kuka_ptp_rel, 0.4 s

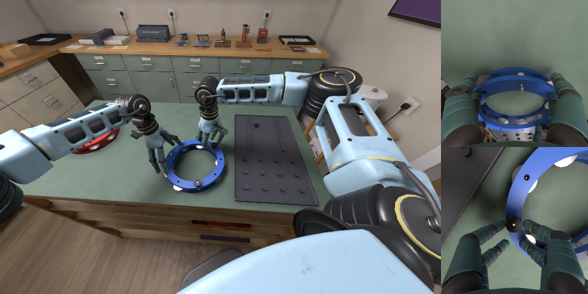R joints 100 42 -105 94 -83 81 128, 505 -184 55, 0 0 -100, -21 98 0, 27, tips 18 -22 131, 19 21 131, -19 16 129, -19 -17 129. L joints 95 9 -103 64 -68 78 14, 517 -13 47, -13 -17 -98, 79 -61 0, 112, tips 19 66 131, 19 -66 131, -19 -66 131, -19 66 131. Torso joints 680. Base. Head -26 49. Camera 120 -35 497, 59 -29 -76, -44 -90 0

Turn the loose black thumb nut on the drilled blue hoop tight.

R: PTP_REL {A1 -1.39, A2 0.70, A3 2.06, A4 3.25, A5 -1.41, A6 0.77, A7 -46.84}
R: GRIP(27.6)
R: SET_index({index_x 0.0, index_y 1.7, index_z 0.0})
R: SET_middle({middle_x 0.0, middle_y 1.6, middle_z 0.4})
R: SET_ring({ring_x 0.0, ring_y -0.9, ring_z 0.5})
L: PTP_REL {A1 -0.01, A2 -0.02, A3 0.00, A4 -0.05, A5 0.01, A6 0.01, A7 -0.02}
